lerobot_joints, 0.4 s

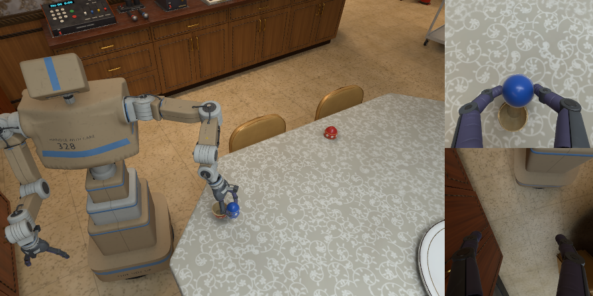R joints 28 -8 -3 89 -13 -115 -72, 432 -202 -3, 0 0 -100, 0 100 0, 126, tips 0 -74 146, 0 74 147. L joints 104 68 -107 93 -79 -21 -100, 423 575 110, 24 36 -90, 83 -56 0, 48, tips 0 31 145, 0 -34 146. Torso joints 440. Base. Camera 1106 400 1191, -69 14 -71, 21 98 -1
{"right_j1.pos": 27.6, "right_j2.pos": -7.9, "right_j3.pos": -3.3, "right_j4.pos": 89.0, "right_j5.pos": -13.1, "right_j6.pos": -115.5, "right_j7.pos": -71.7, "right_grip.pos": 100, "right_thumb_x.pos": 0.0, "right_thumb_y.pos": -74.4, "right_thumb_z.pos": 146.1, "right_index_x.pos": 0.0, "right_index_y.pos": 73.7, "right_index_z.pos": 146.7, "left_j1.pos": 104.3, "left_j2.pos": 67.7, "left_j3.pos": -107.3, "left_j4.pos": 92.5, "left_j5.pos": -79.1, "left_j6.pos": -21.4, "left_j7.pos": -100.5, "left_grip.pos": 38, "left_thumb_x.pos": 0.0, "left_thumb_y.pos": 31.1, "left_thumb_z.pos": 145.4, "left_index_x.pos": 0.0, "left_index_y.pos": -33.8, "left_index_z.pos": 145.6, "t1.pos": 440.4, "forward.pos": 0.0, "left.pos": 0.0, "turn_left.pos": 0.0}

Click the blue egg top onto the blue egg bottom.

{"right_j1.pos": 27.5, "right_j2.pos": -7.8, "right_j3.pos": -3.3, "right_j4.pos": 88.9, "right_j5.pos": -13.1, "right_j6.pos": -115.3, "right_j7.pos": -71.7, "right_grip.pos": 100, "right_thumb_x.pos": 0.0, "right_thumb_y.pos": -74.4, "right_thumb_z.pos": 146.1, "right_index_x.pos": 0.0, "right_index_y.pos": 73.6, "right_index_z.pos": 146.8, "left_j1.pos": 108.9, "left_j2.pos": 68.8, "left_j3.pos": -112.9, "left_j4.pos": 99.4, "left_j5.pos": -79.7, "left_j6.pos": -21.3, "left_j7.pos": -94.6, "left_grip.pos": 27, "left_thumb_x.pos": 0.0, "left_thumb_y.pos": 7.0, "left_thumb_z.pos": 137.9, "left_index_x.pos": 0.0, "left_index_y.pos": 2.7, "left_index_z.pos": 133.3, "t1.pos": 441.2, "forward.pos": 0.1, "left.pos": -0.1, "turn_left.pos": 0.0}
